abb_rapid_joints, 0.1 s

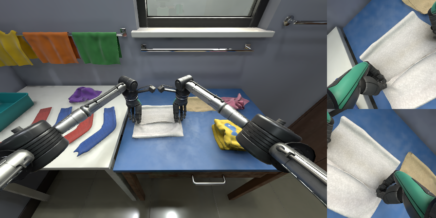R joints 74 11 -62 51 54 -86 31, 599 -74 774, -53 -2 -85, 84 5 -53, 0, tips 16 42 125, 22 50 126, 8 52 127, -12 47 122, -28 49 110. L joints 72 22 -61 63 56 -89 36, 588 136 777, -53 -2 -85, -84 -5 53, 0, tips 17 -41 125, 21 -54 127, 4 -47 123, -13 -47 122, -28 -49 109. Torso joints 205. Base. Head 0 33. Camera 164 0 1258, 73 0 -68, 0 -100 0
T_ROB_R: MoveAbsJ [74.3,11.2,-61.5,51.4,54.5,-86.5,31.0], vmax, fine, tool0;
T_ROB_R: g_MoveTo 0.0;
T_ROB_R: Set_thumb [15.5,42.3,124.6];
T_ROB_R: Set_index [21.8,50.2,125.6];
T_ROB_R: Set_middle [7.9,52.0,126.5];
T_ROB_R: Set_ring [-12.5,47.5,121.8];
T_ROB_R: Set_little [-27.7,49.0,109.5];
T_ROB_L: MoveAbsJ [71.7,22.2,-60.9,62.6,55.9,-88.8,36.1], vmax, fine, tool0;
T_ROB_L: g_MoveTo 0.0;
T_ROB_L: Set_thumb [16.7,-41.2,124.7];
T_ROB_L: Set_index [21.1,-54.0,126.6];
T_ROB_L: Set_middle [4.1,-47.0,123.4];
T_ROB_L: Set_ring [-12.7,-47.1,122.0];
T_ROB_L: Set_little [-27.9,-49.4,109.0];
Set_torso [204.8];
Set_base [0.0,0.0,0.0];
Set_head [-0.1,33.1];

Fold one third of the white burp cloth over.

T_ROB_R: MoveAbsJ [74.1,11.9,-61.6,53.1,53.8,-85.8,31.8], vmax, fine, tool0;
T_ROB_R: g_MoveTo 1.2;
T_ROB_R: Set_thumb [15.5,33.3,124.6];
T_ROB_R: Set_index [21.8,60.2,125.6];
T_ROB_R: Set_middle [4.9,62.0,126.5];
T_ROB_R: Set_ring [-12.5,61.5,122.8];
T_ROB_R: Set_little [-27.7,65.0,109.5];
T_ROB_L: MoveAbsJ [71.5,22.8,-60.8,64.0,55.2,-87.9,36.7], vmax, fine, tool0;
T_ROB_L: g_MoveTo 1.8;
T_ROB_L: Set_thumb [15.8,-34.2,123.7];
T_ROB_L: Set_index [21.1,-62.0,125.6];
T_ROB_L: Set_middle [4.1,-62.0,125.4];
T_ROB_L: Set_ring [-13.7,-62.1,122.0];
T_ROB_L: Set_little [-27.9,-64.4,110.0];
